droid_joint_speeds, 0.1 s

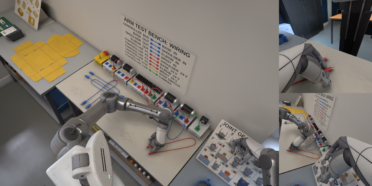R joints 50 78 -18 106 117 -83 2, 562 -332 1123, -25 23 -94, 67 74 0, 10, tips 17 32 122, 18 69 123, 7 47 80, -11 43 71. L joints 58 31 -61 95 111 -95 -46, 454 51 811, -38 30 -87, 62 78 0, 2, tips 18 -38 122, 19 -64 124, 7 -47 80, -11 -43 71. Torso joints 680. Base. Camera 5 -279 2058, 45 41 -79, 68 -73 0

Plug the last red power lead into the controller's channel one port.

[0.00, 0.00, 0.00, -0.01, 0.00, 0.00, -0.01, 0.90, 0.000, 0.000, 0.000, 0.000, 0.000, 0.000, 0.000, 0.000, 0.000, 0.000, 0.000, 0.000, -0.02, -0.03, -0.02, -0.04, -0.04, 0.01, -0.02, 0.94, 0.000, 0.000, 0.000, 0.000, 0.000, 0.000, 0.000, 0.000, 0.000, 0.000, 0.000, 0.000, 0.000, 0.000, 0.000, 0.00]
